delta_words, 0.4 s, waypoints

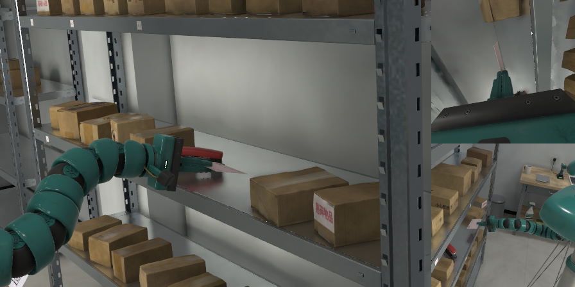R -52 388 1486, 84 27 48, -24 96 -13, 0. Camera 469, -2 22 97, 100 8 0

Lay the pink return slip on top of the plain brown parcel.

R right 71 up 45 near 47 tipnear 4 cw 5 tipleft 8
